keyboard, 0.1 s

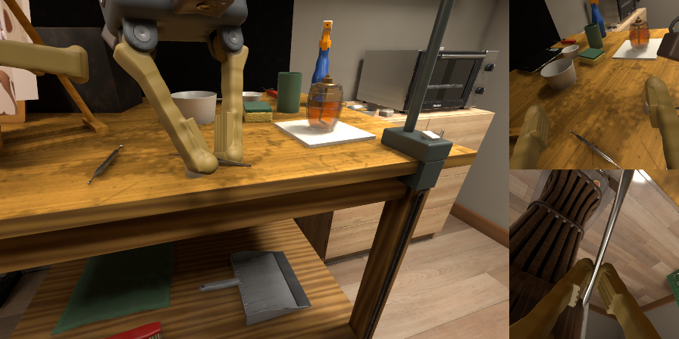R -31 70 167, 21 94 -26, 79 0 62, 4. L -210 11 266, 57 22 79, 81 0 -59, 100. Camera 152, 0 45 89, 100 0 0

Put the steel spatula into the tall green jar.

R> d1 r6 w3 x4
